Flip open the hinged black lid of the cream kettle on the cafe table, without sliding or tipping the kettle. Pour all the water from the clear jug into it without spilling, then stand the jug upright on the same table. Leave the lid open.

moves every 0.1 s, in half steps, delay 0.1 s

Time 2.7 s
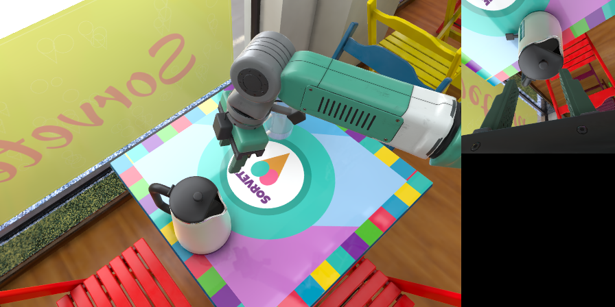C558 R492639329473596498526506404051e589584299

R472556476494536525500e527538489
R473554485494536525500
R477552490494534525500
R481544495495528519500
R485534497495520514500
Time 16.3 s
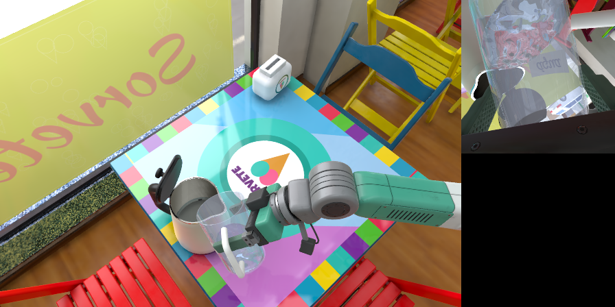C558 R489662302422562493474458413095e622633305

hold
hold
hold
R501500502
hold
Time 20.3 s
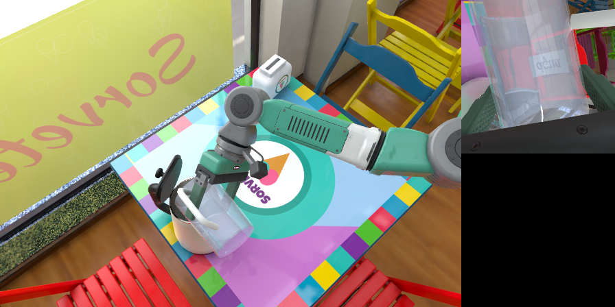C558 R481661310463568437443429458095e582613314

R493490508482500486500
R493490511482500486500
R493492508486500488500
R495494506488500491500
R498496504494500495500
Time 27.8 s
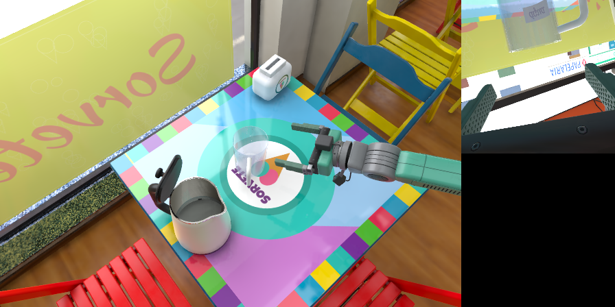C558 R527682366413526541457500410110e656641312

hold
hold
hold
hold
hold
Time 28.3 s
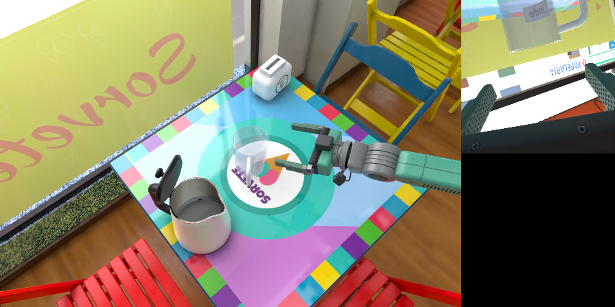C558 R527682366413526541457500410110e656641312

done
